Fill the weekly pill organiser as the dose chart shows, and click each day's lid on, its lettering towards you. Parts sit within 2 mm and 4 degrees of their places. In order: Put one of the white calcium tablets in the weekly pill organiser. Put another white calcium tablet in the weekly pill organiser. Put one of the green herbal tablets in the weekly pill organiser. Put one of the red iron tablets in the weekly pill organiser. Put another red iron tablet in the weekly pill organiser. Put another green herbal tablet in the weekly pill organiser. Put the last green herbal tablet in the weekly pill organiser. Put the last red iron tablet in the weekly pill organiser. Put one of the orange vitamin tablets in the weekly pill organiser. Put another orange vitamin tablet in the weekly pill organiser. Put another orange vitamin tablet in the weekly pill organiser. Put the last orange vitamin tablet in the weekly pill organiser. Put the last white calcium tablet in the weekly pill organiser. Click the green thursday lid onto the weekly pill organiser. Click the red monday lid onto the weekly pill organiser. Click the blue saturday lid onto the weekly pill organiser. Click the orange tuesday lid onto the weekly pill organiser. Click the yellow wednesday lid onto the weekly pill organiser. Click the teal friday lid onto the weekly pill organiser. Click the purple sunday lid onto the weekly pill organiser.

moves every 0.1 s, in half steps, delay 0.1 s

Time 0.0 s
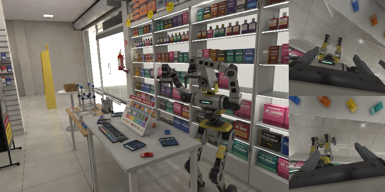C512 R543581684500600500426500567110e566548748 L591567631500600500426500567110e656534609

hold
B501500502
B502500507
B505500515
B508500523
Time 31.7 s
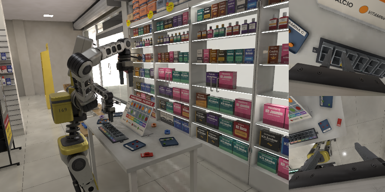C512 R472537513500600500549500413110e430504459 L422630643501600500558500419029e365551681

L516494624500478500500e468496498
L516494624503478501500
L517494626503478501500
L518496625502478499500
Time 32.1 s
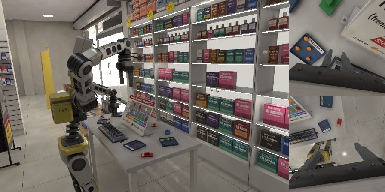C512 R472536513500600500549500413110e430504459 L425629669500600500571500429029e358551681

L517496623500478500500
L517494623500480500500
L517496623503480501500
L517502623503484501500e562504498
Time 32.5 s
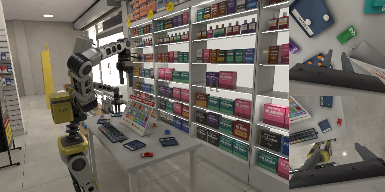C512 R472537513500600500549500413110e430504459 L429628696500600499581499441029e362552681

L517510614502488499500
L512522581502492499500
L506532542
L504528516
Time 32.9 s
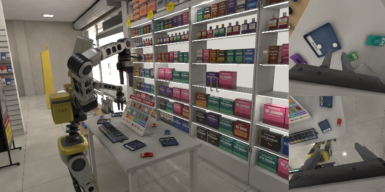C512 R472537513500600500549500413110e430504459 L432630719500600499586499449029e375555680

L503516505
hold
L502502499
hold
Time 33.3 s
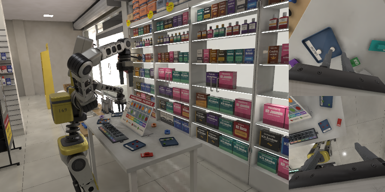C512 R472537513500600500549500413110e430504459 L433634721500600500586500450029e378557680

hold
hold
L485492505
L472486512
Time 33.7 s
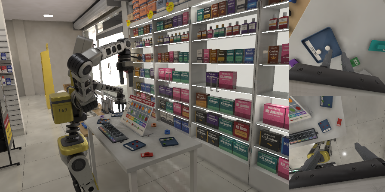C512 R472537513500600500549500413110e430504459 L433634721500600500586500449029e378557680

L467494514
L474506511
L485510505
L495510503
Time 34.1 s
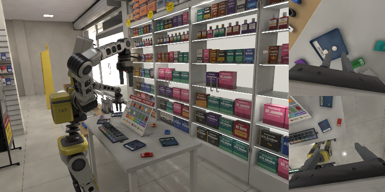C512 R472537513500600500549500413110e430504459 L427633724500600500586500450029e373556680

hold
hold
L502500499
hold
hold
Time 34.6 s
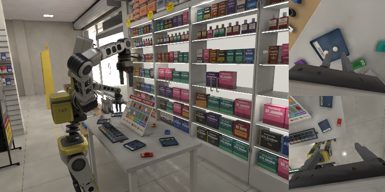C512 R472537513500600500549500413110e430504459 L426634724500600500586500450029e373557681

hold
L495518503
L491534505
L492538506
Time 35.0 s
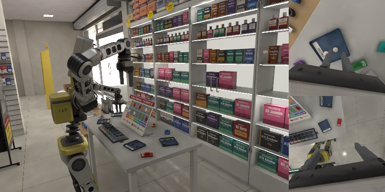C512 R472537513500600500549500413110e430504459 L426637724500600500586500450029e373558681

L497528504
L500518500
L502510499
L500506500
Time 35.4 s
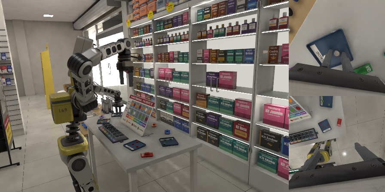C512 R472537513500600500549500413110e430504459 L425642725500600500586500450029e374561680

hold
hold
L500500500501498502497
hold
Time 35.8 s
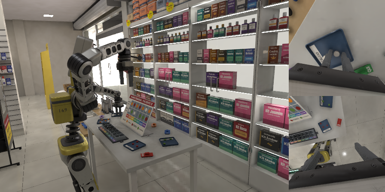C512 R472537513500600500549500413110e430504459 L425642725500600500586500450028e375561680

L500500500500500500497
hold
L500500500500500500497
hold
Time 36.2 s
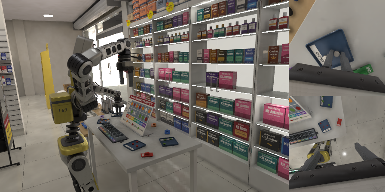C512 R472537513500600500549500413110e430504459 L425642725500600500587500450020e375561680

L500500500500500500497
hold
L500500500500500500497
hold
hold
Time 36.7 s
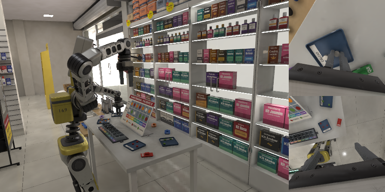C512 R472537513500600500549500413110e430504459 L425642725500600500587501450017e375561680

hold
L499472498
L499442494
L495422471500502500500
L493424441498506501500
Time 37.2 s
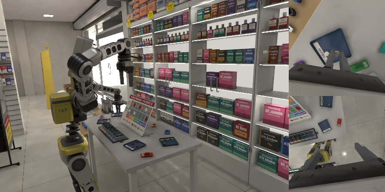C512 R472537513500600500549500413110e430504459 L425634724500600501587501450017e372558681

L498450407498510501500e439464499
L505482381500512500500e447478498
L513500370500514500500e468492498
L517502370498514501500e488496499
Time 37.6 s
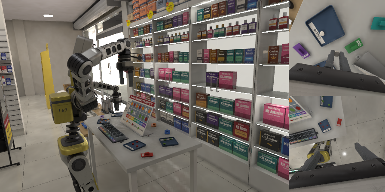C512 R472537513500600500549500413110e430504459 L425626702500600501582501443017e360551681

L522502370498516501500e504494500
L524500369498516501500e522490500
L525500368497518499500
L525500371497518499500
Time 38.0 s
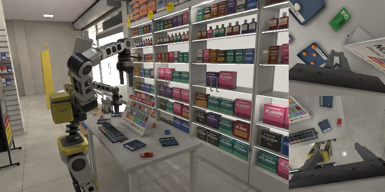C512 R472537513500600500549500413110e430504459 L429626675499600501575501434017e360550681

L525502371498518501500
L525502371498518501500e579488492
L525500371498516501500e585484486
L525500373499516498500e594486477
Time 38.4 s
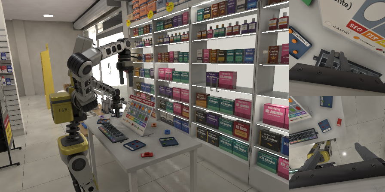C512 R472536513500600500549500413110e430503459 L435626647499600500566501425017e373548680

L525502371499516498500
L525500371498516501500
L525502373498514501500
L525506373499512498500e605502438
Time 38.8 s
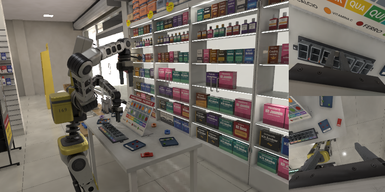C512 R472536513500600500549500413110e430504459 L440626619499600500557501418017e395546673

L525516376499512498500e603510425
L522526384498510501500e593518422
L515536419
L508538458
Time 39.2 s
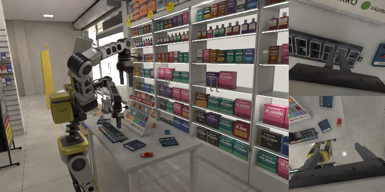C512 R472537513500600500549500413110e430503459 L444630594499600500550501413017e417548657

L503530487499500498500
L499518498
L500510500
hold
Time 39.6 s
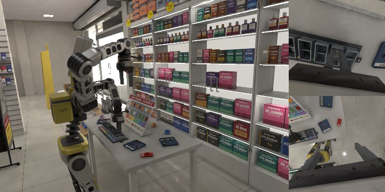C512 R472537513500600500549500413110e430503459 L445636591500600500550500414017e421552653

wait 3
L498500501
L498502501500502500500
hold
L500502500500500500533
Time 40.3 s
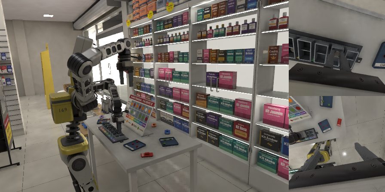C512 R472537513500600500549500413110e430504459 L445636591500600500550500413017e421552653

hold
hold
hold
L500496500
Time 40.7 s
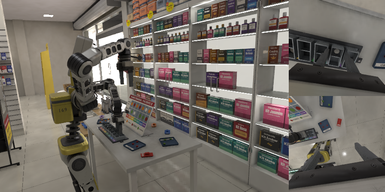C512 R472537513500600500549500413110e430504459 L445636591500600500550500413050e421553653

L500478500
L500462500
L498472501
L498490501
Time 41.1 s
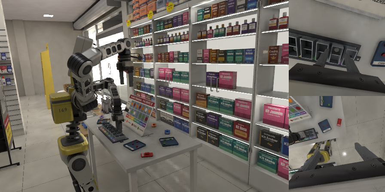C512 R472537513500600500549500413110e430503459 L445632591500600500550500413050e421550653

hold
hold
hold
L500500500500500500460
L500500500500500500460
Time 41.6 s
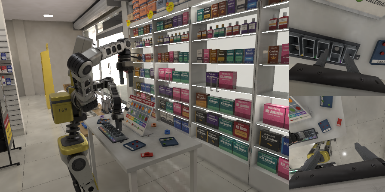C512 R472537513500600500549500413110e430504459 L444631591500600500550500413050e420549654

L500500500500500500462
hold
hold
hold
L500510500
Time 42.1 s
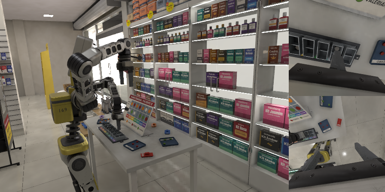C512 R472537513500600500549500413110e430504459 L444631591500600500550500413000e420549654

L499528498
L499542498
L500542500
L498534501
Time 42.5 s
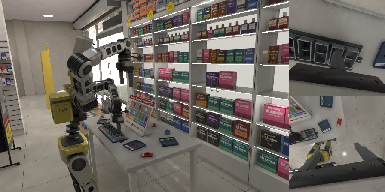C512 R472537513500600500549500413110e430504459 L444637591500600500550500413000e421553653

L500522500
L500512500
hold
hold
L503504501
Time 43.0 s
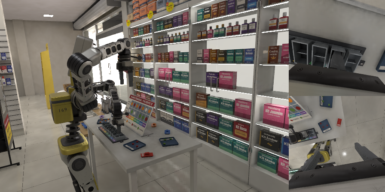C512 R472537513500600500549500413110e430503459 L444641591500600500550500413000e422556652

hold
L503504501
L503492501
L501474502
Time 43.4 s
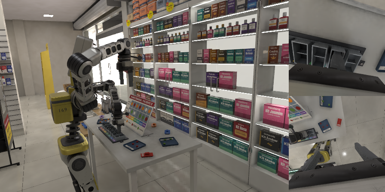C512 R472537513500600500549500413110e430504459 L445641591500600500550500413000e422556652

L500456500
L500452500
L500462500
hold
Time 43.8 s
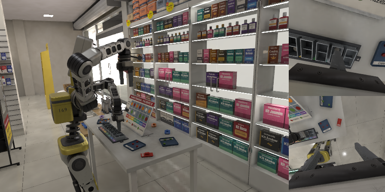C512 R472536513500600500549500413110e430504459 L445632591500600500550500413000e421551653

L500496500500500500540
hold
hold
hold
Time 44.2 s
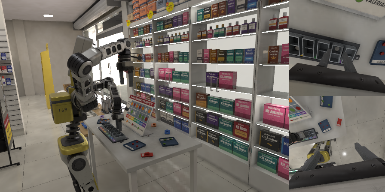C512 R472537513500600500549500413110e430504459 L445631591500600500550500413040e420550654

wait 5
R504502496502502499500
R511504486504506500500
R518508478509512500500
R523512470512516501500
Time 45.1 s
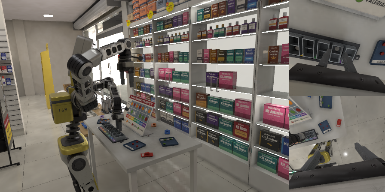C512 R474537511500600502547502411110e430505458 L445631591500600500550500413040e420550654

R530518462513520500500
R536528455516522501500
R539538453518524504500
R543548456519526506500
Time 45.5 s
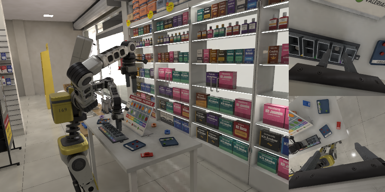C512 R481542503501599514533513406110e431513451 L445631591500600500550500413040e420550654

R548558462520526508500e525574465
R550570470518524509500e534584469
R551580481515522512500e543586478
R550588497512518514500e550586488
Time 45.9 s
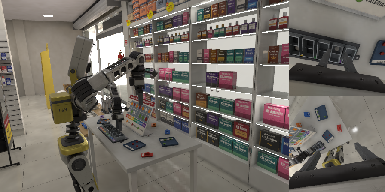C512 R491556495498596528514528405110e436529443 L445631591500600500550500413040e420550654

R548592516510514515500e558584500
R547594535505510515500e564580511
R545592549502506513500e571574520
R541586564496502511500
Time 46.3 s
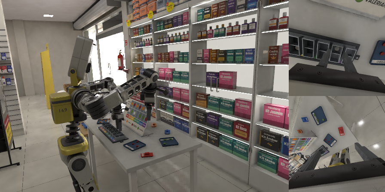C512 R501575500490593535501535406110e449547443 L445631591500600500550500413040e420550654

R535578574493498508500e575552543
R529572579489496505500e571538552 Le501498497
R526560583485494501500e568524555
R524548582482492496500e565512561
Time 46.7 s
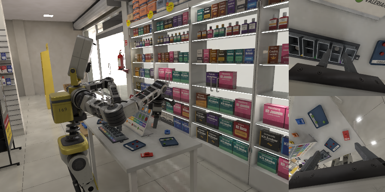C512 R509592516484594529501529404110e464559452 L445631591500600500550500413040e420550654

R519538578480492492500e558504562
R515530571481492489500e549496561 Le502492495
R515522560482492487500e541490555
R514516551482494487500e536484554
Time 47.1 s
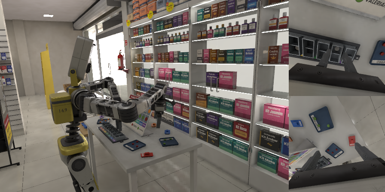C512 R513599533489598514508515401110e477561465 L445631591500600500550500413040e420550654

R513512543485494488500e530482546
R511506535487494488500e522486538
R508504525490496489500e513490529
R506502517494498492500e510492520
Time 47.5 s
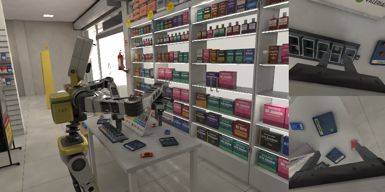C512 R515601541497600502513503401110e484557475 L445631591500600500550500413040e420549653

R505500509496498496500e505496511
R502500504e501496506
hold
hold
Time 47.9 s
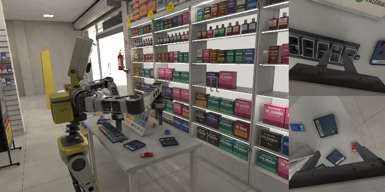C512 R516602543500600499514499401110e485556479 L445631591500600500550500413040e421549653

hold
R506524504502498499460 L507480514500498500500
R513550509502496499460 L518458531500496500500
R520574512500492500460 L528436546500490500500
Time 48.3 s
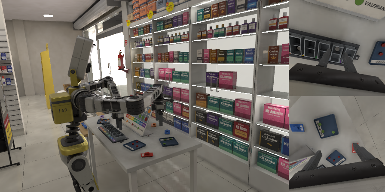C512 R517605543500600500515500401086e485557479 L446628593500600500551500414040e420548654

R525588514500488500460 L532424554500486500500
R528596515500488500466 L532418560502484499500
R525592514500488500500 L532418560500482500500
R517572512 L534418559500482500500
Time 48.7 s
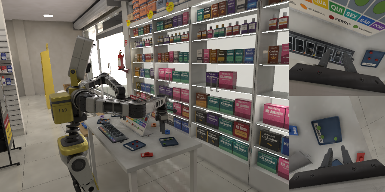C512 R523624547500600500523500403027e487563483 L453612605501600500559500419040e412541660

R513548507 L534418559500482500500
R506528504502498499500 L532418560501482502500e476464505
R503516501 L532418560501482502500
R500506500 L534418559502482499500
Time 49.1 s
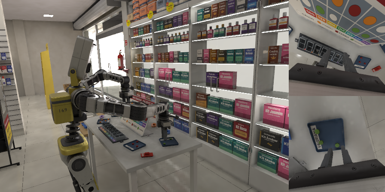C512 R525633548500600501526501403027e488568487 L460594617500600500569500428040e405534663

L532422555502486499500
L528434546500490500500
R500500500 L520450535
L512472519
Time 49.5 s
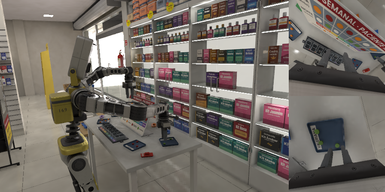C512 R525634548500600501526501403027e488568487 L466578628500600500576500435040e403529663

hold
hold
hold
hold
R499520498500502500495
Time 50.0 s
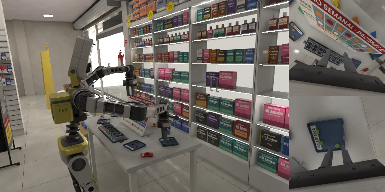C512 R525634548500600501526501403027e488568487 L467576630500600500576500435040e403528662

R501536497497502499500
R501538497
R500528500500500500500 L501500502
R499518498
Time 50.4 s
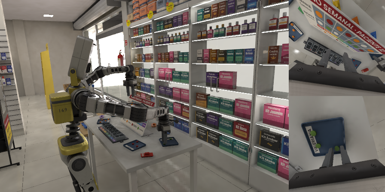C512 R525640548500600500525499403022e488570488 L467576630500600500576500435040e403528662

R500510500
hold
hold
hold
R500500500500500500497
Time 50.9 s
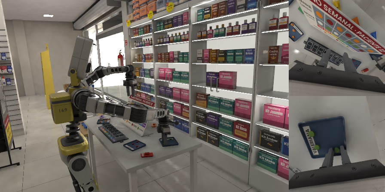C512 R525642548500600500525500403022e487571488 L467576630500600500576500435040e403528662

hold
R500500500500500500497
hold
R500500500500500500497
